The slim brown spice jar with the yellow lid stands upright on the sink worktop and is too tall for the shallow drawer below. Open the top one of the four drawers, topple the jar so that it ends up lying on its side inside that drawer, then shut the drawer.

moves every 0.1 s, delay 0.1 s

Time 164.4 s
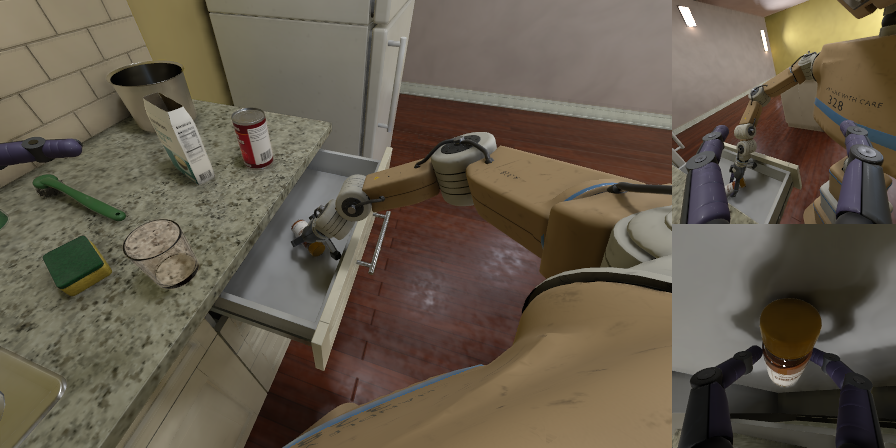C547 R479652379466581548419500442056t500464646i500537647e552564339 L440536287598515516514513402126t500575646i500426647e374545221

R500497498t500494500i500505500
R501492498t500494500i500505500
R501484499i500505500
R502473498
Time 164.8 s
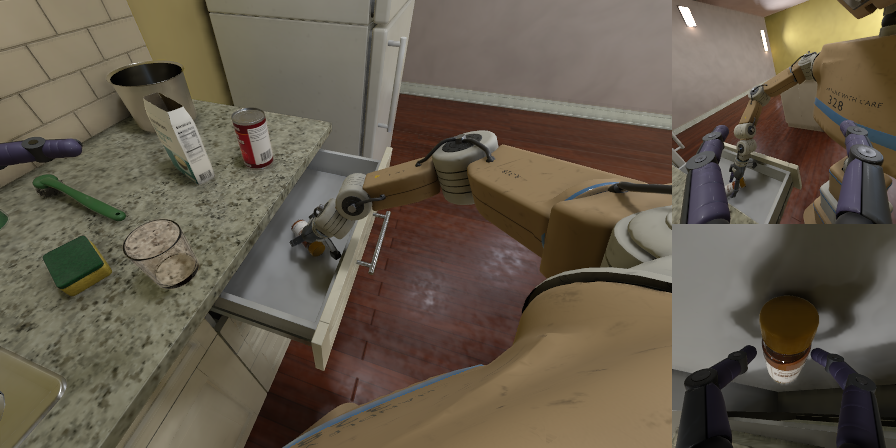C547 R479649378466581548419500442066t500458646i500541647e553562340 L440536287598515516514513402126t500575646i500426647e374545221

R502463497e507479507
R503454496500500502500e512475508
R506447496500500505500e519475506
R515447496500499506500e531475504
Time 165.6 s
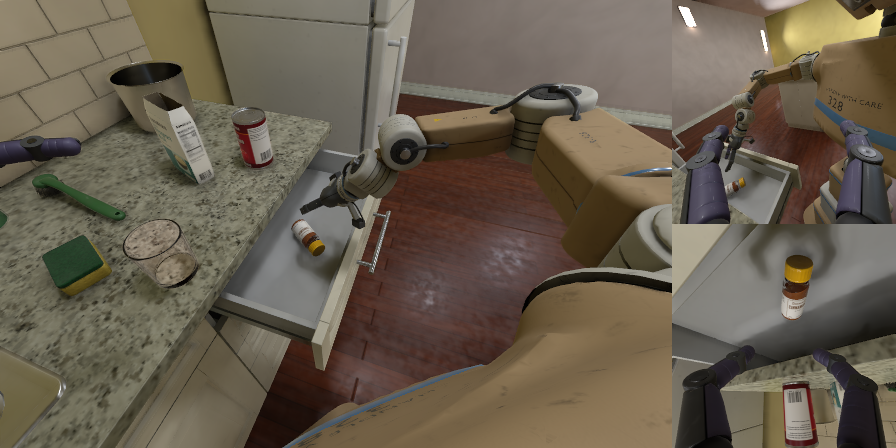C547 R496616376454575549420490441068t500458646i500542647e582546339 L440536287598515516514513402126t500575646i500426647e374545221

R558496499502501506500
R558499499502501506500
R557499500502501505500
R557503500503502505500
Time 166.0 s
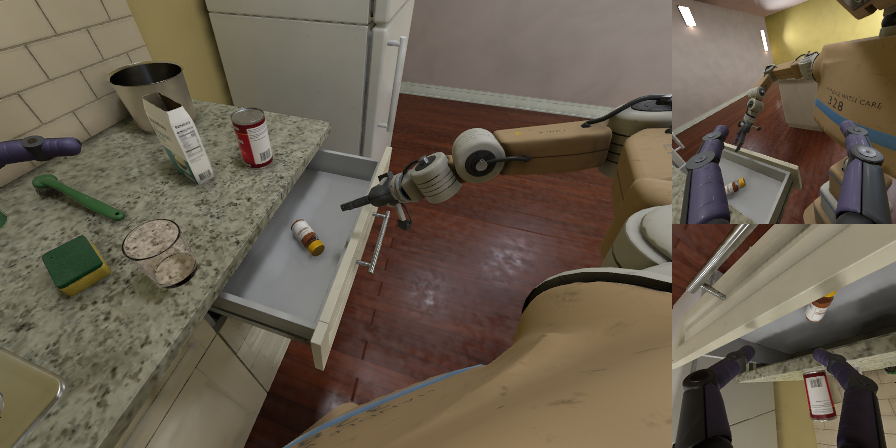C547 R519615377449569551420485442068t500458646i500542647e606544325 L440536287598515516514513402126t500575646i500426647e373545221

R554511500503503504500
R543526501503503504500
R527538502503503504500
R511544502503504503500
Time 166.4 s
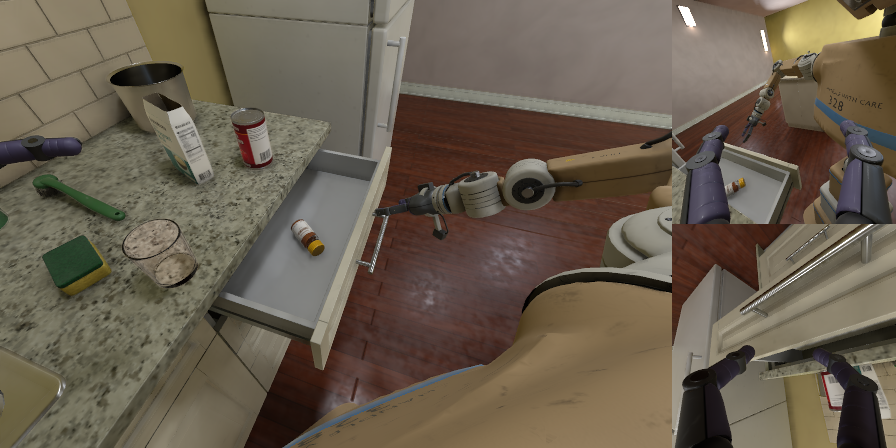C547 R537625378448564556419482444068t500458646i500542647e613544318 L440536288598515516514513402126t500575646i500426647e373545221

R499542501503504502500
R494537500e477524518
R493532500
R493524501
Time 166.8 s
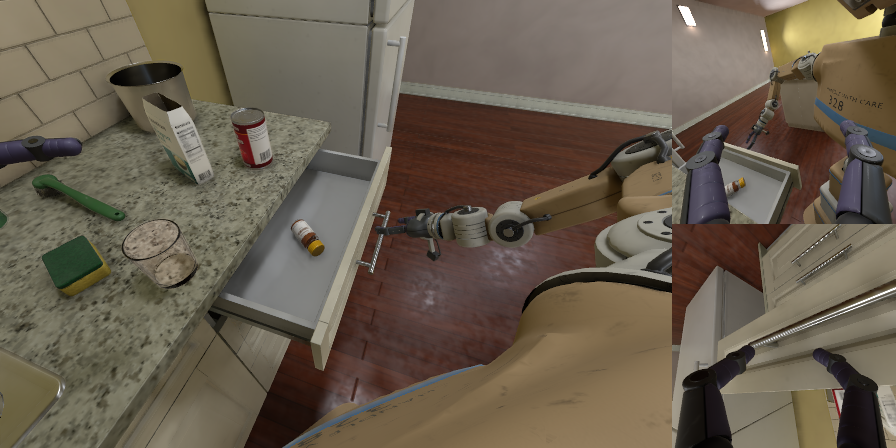C547 R536642379448562559417482446068t500458646i500542647e605554324 L440536287598515516514513402126t500575646i500426647e373545221

R493520500
R494513500
R495508499
R498503499
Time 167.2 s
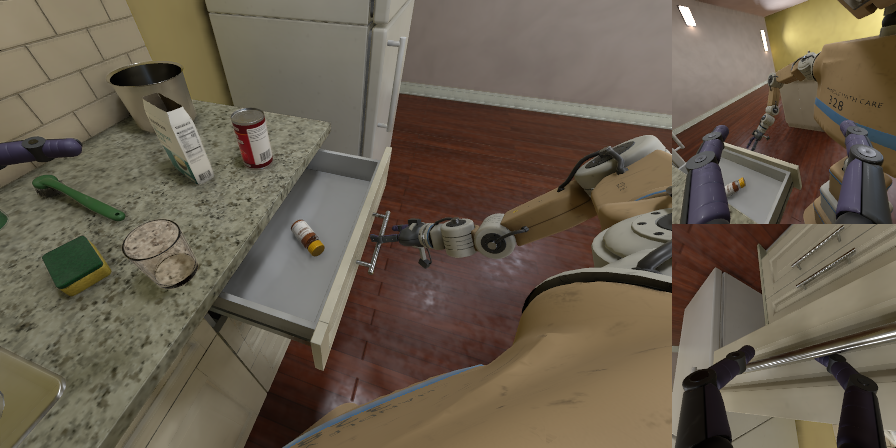C547 R534649379448562559417482447068t500458646i500542647e600559326 L440536287598515516514513402126t500575646i500426647e373545221

R499500499
hold
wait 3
R499498499
hold
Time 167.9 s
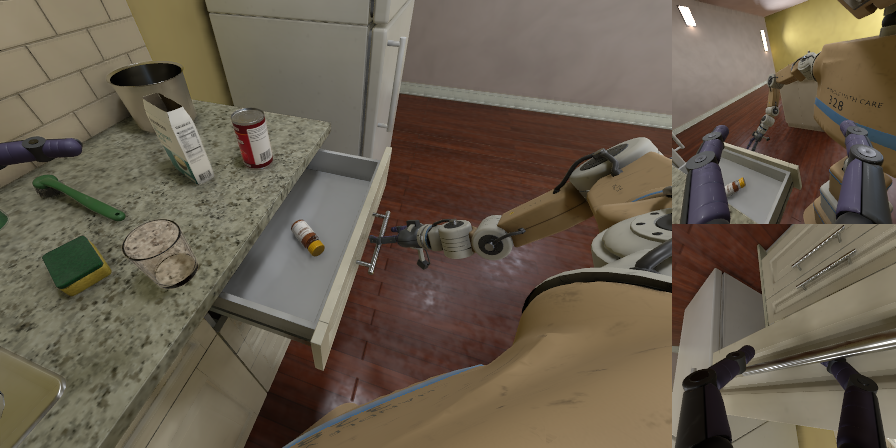C547 R534649380449562559417482447068t500458646i500542647e600559326 L440536287598515516514513402126t500575646i500426647e373545221

hold
R500498499
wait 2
R497498500
R493498501
R487498502
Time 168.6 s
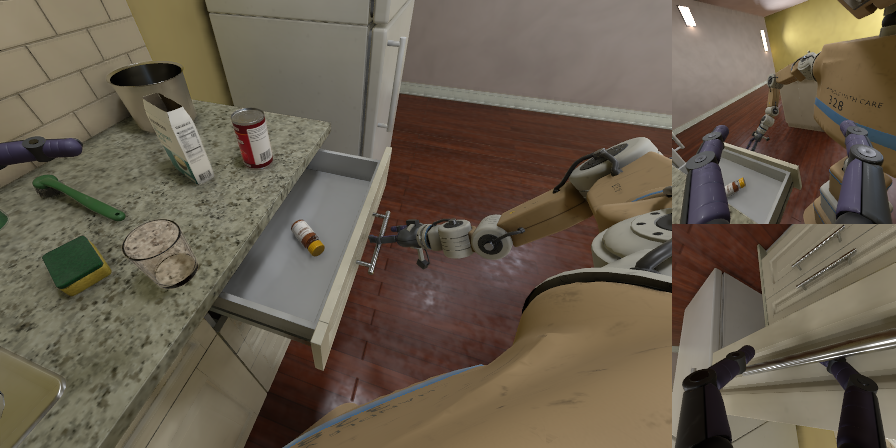C547 R533649380448562559417482447068t500458646i500542647e599560327 L440536287598515516514513402126t500575646i500426647e373545221

R483498504
R477497507
R471497509
R466498511i500504500
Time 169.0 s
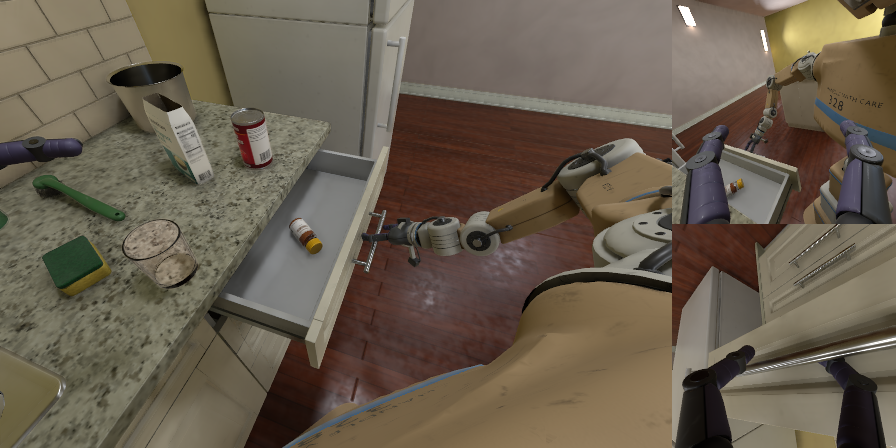C547 R525649382448562559417482446066t500458646i500540646e594562330 L440536288598515516514513402126t500575646i500426647e373545221

R462498512e472507513
R459498512e467508514
R458498512i500505501
R457497512
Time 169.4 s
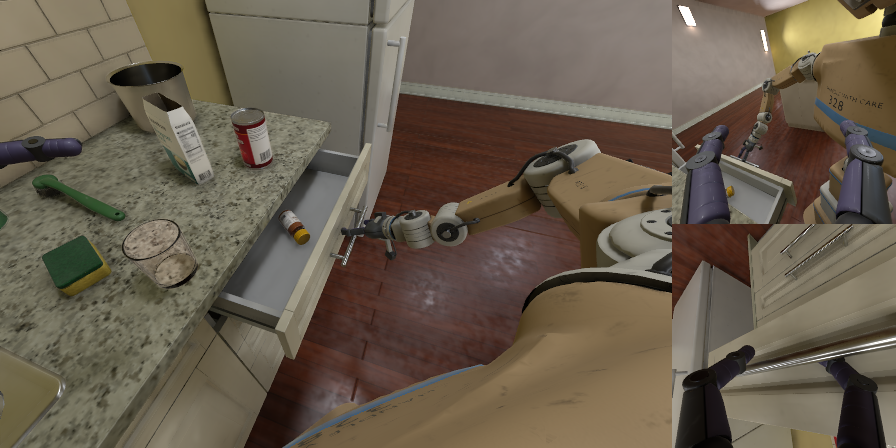C547 R510649388448562559417482446066t500458646i500540646e582565334 L440536288598515516514513402126t500575646i500426647e373545221

R458497512i500505501
R458497512
R458498512i500505500
R460498512
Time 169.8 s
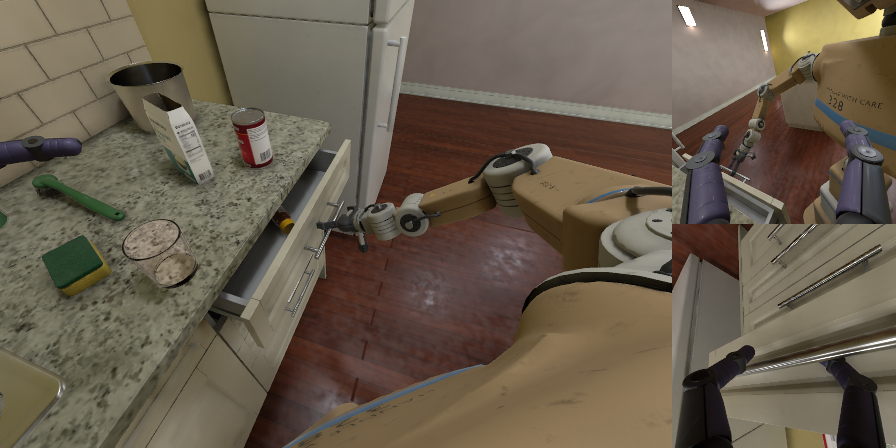C547 R492649393448562559417482446068t500458646i500542647e568568337 L440536287598515516514513402126t500575646i500426647e374545221

R462498511
R465498510
R471498508
R477498506i500502500
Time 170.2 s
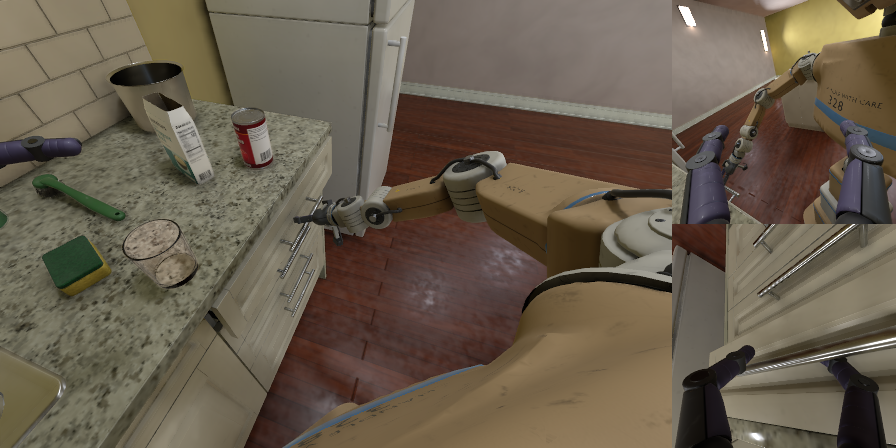C547 R477649398448562559417482446070t500458646i500545647e553571336 L440536287598515516514513402126t500575646i500426647e374545221

R482497505i500498500
R486498504
R489498503i500497500
R492498501
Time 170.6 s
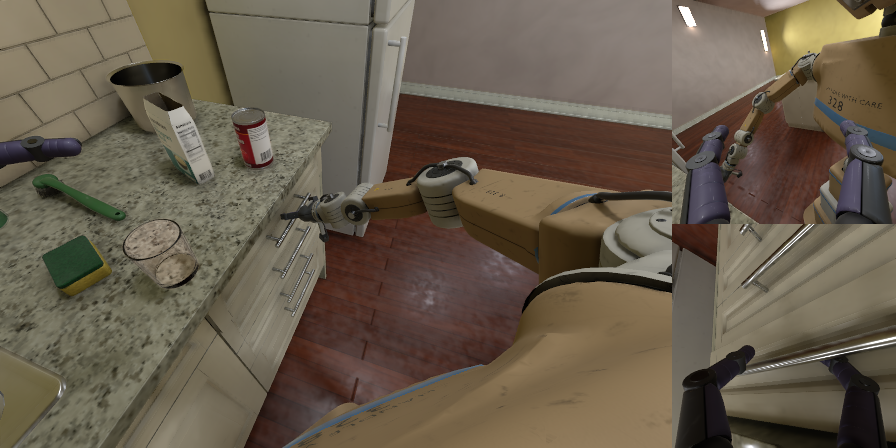C547 R469649401448562559417482447070t500458646i500544647e545572334 L440536287598515516514513402126t500575646i500426647e374545221

R495498500
hold
R500498499
hold
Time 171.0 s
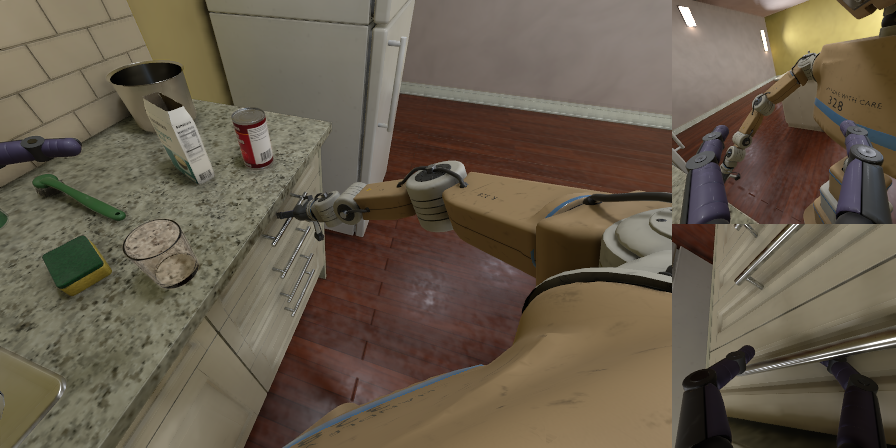C547 R467649402449562559417482447068t500458646i500543647e542573333 L440536287598515516514513402126t500575646i500426647e374545221

hold
hold
hold
R502498498
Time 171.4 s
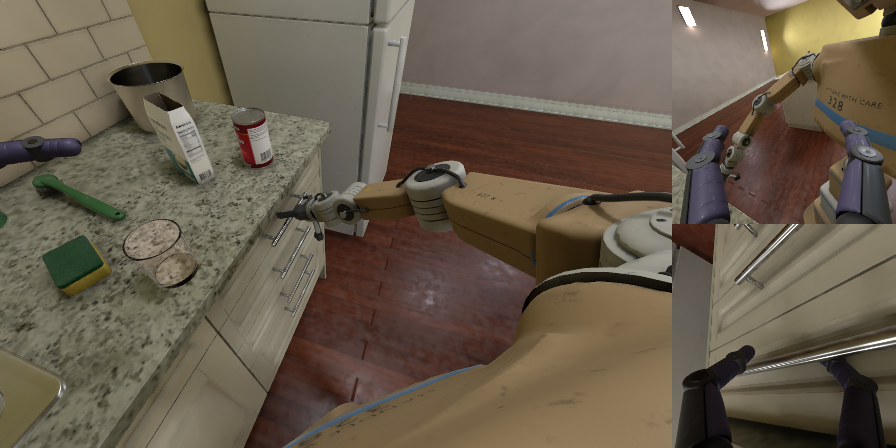C547 R467649402449562559417482447068t500458646i500542647e542573333 L440536287598515516514513402126t500575646i500426647e374545221

hold
hold
hold
hold
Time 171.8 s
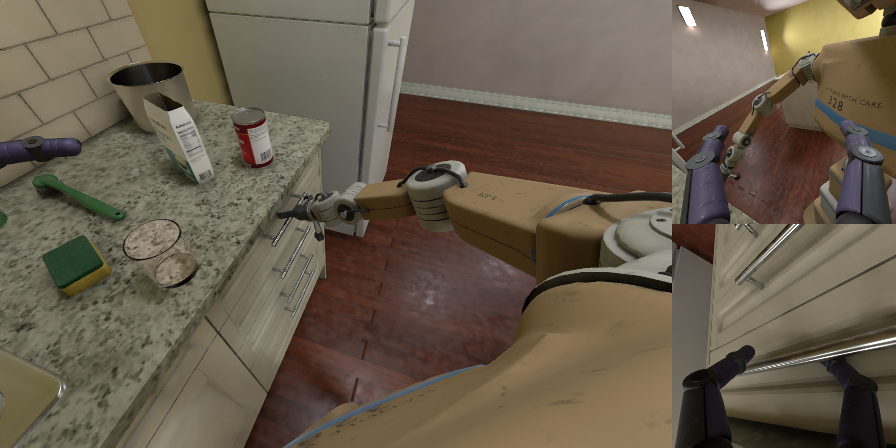C547 R467649402449562559417482447068t500458646i500542647e543573333 L440536287598515516514513402126t500575646i500426647e374545221

hold
R503497498
R505495497
R508492497e506493505
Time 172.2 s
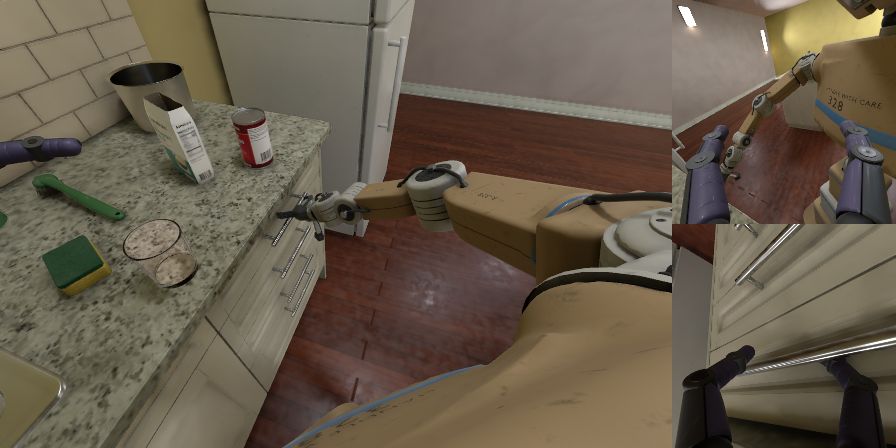C547 R468649402449562559417482447068t500458646i500542647e544572334 L440536287598515516514513402126t500575646i500426647e374545221

R509490497
R510486496
R513483494
R516481494
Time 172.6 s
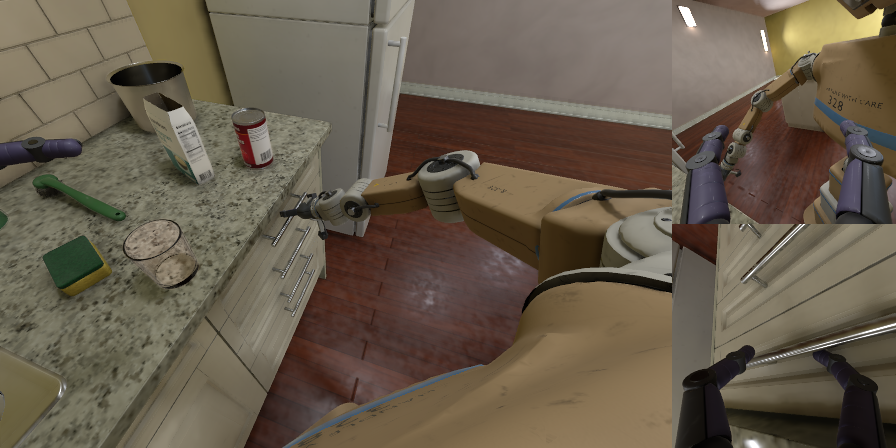C547 R471645400449562559417482447068t500458646i500542647e551568337 L440536287598515516514513402126t500575646i500426647e374545221

R519480493
R524481491
R529483490
R534486488
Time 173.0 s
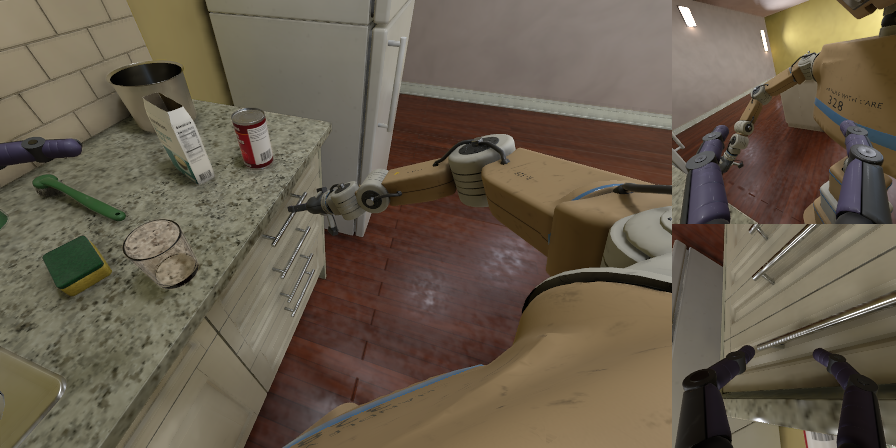C547 R480637397449562560417482447068t500458646i500542647e564562339 L440536287598515516514513402126t500575646i500426647e374545221

R537488487
R534490488
R529491489
R521493491
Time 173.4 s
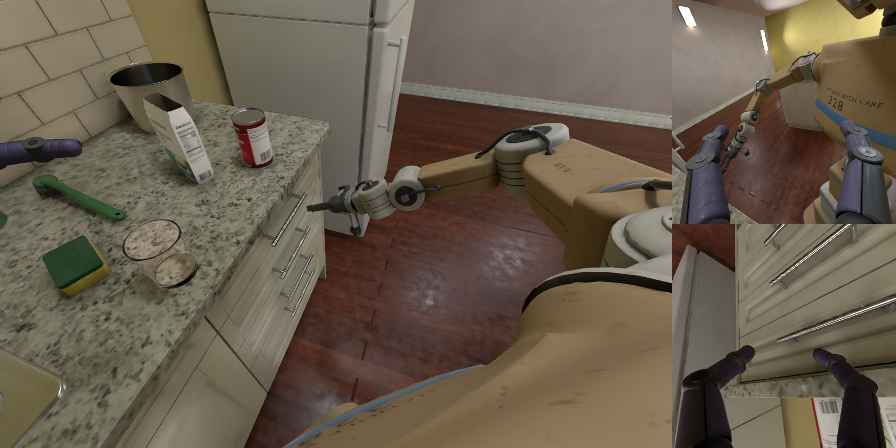C547 R494633393449562559417482447068t500458646i500542647e579558338 L440536287598515516514513402126t500575646i500426647e374545221

R513495494e509494499
R506497497
hold
hold
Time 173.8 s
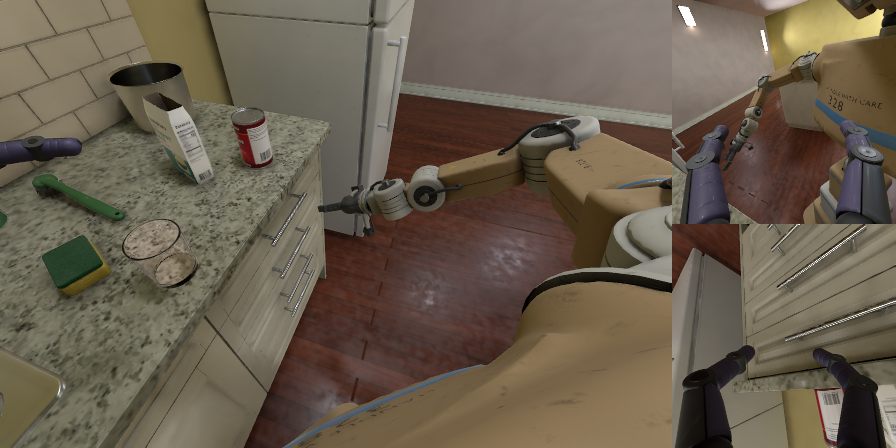C547 R499631391449562559417482447068t500458646i500542647e582556337 L440536287598515516514513402126t500575646i500426647e374545221

hold
R501498498
hold
hold
hold
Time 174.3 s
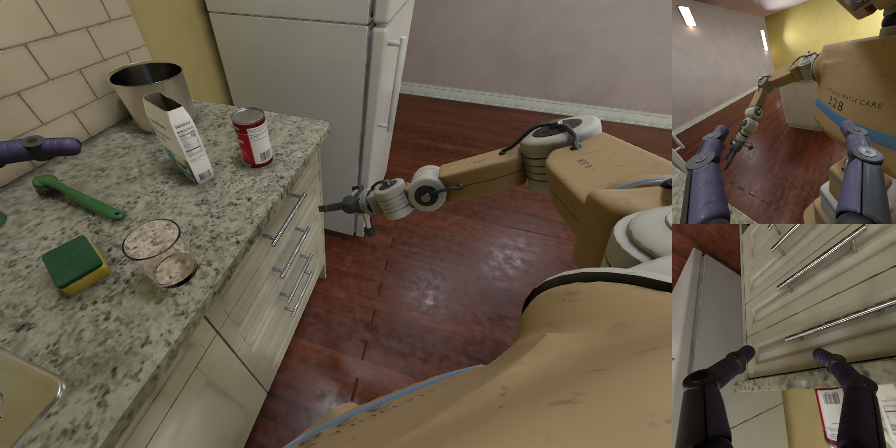C547 R499631391449562559417482447068t500458646i500542647e583556337 L440536287598515516514513402126t500575646i500426647e374545221

hold
hold
hold
hold
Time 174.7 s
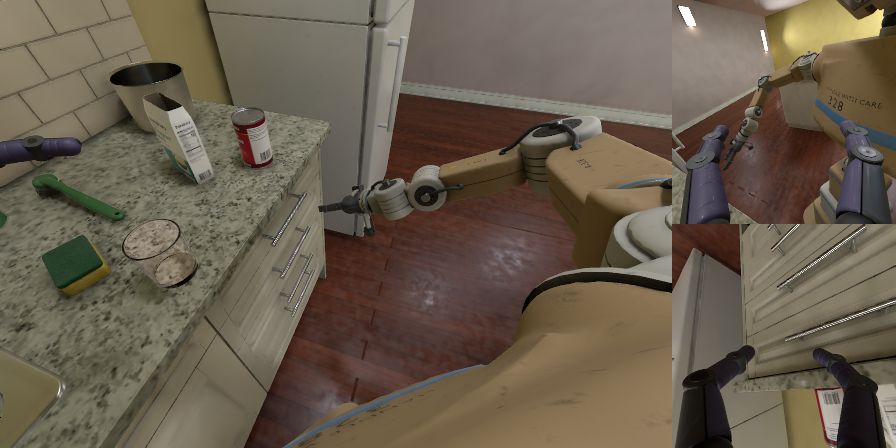C547 R499631391449562559417482447068t500458646i500542647e583556337 L440536287598515516514513402126t500575646i500426647e374545221

hold
hold
hold
hold
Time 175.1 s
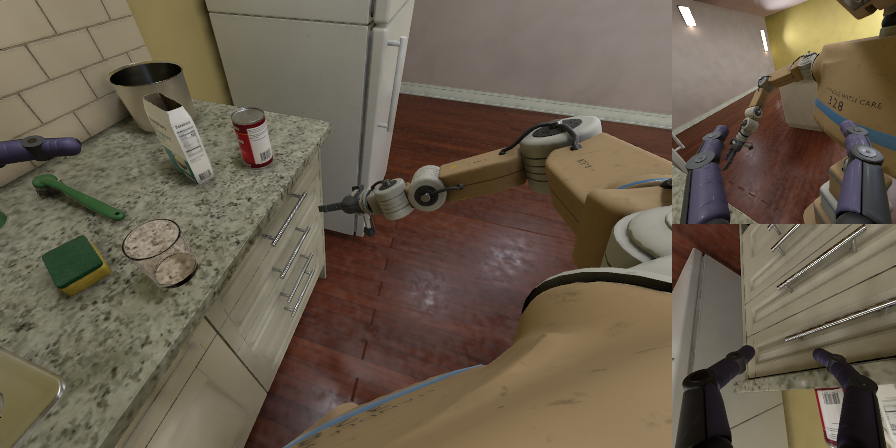C547 R499631391449562559417482447068t500458646i500542647e583556337 L440536287598515516514513402126t500575646i500426647e374545221

done
